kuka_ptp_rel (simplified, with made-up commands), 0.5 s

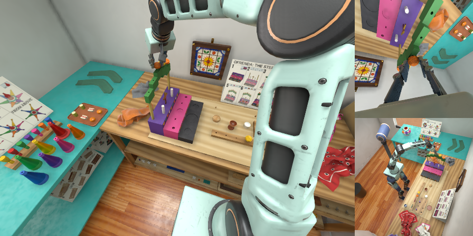R joints -14 28 36 83 -23 45 14, 537 430 402, 38 35 -86, -67 75 1, 34. Torso joints 442. Base. Camera -9 157 751, 59 19 -79, 30 -95 0

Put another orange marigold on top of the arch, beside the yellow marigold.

PTP_REL {A1 0.13, A2 0.05, A3 0.17, A4 -0.30, A5 0.29, A6 0.50, A7 -0.24}
GRIP(44.2)
